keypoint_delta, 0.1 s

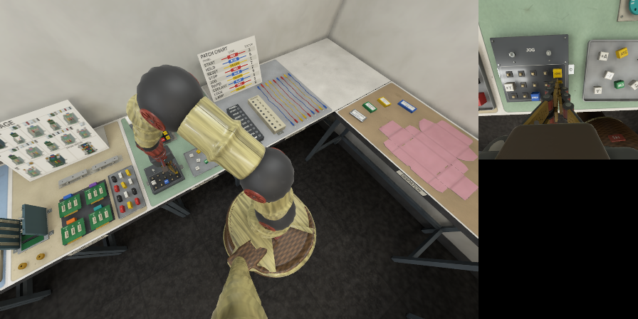R -346 813 354, 0 100 0, 86 -1 52, 0. Camera 882, 0 89 45, 100 0 0

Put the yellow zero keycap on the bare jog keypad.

R500507500496499498503499503
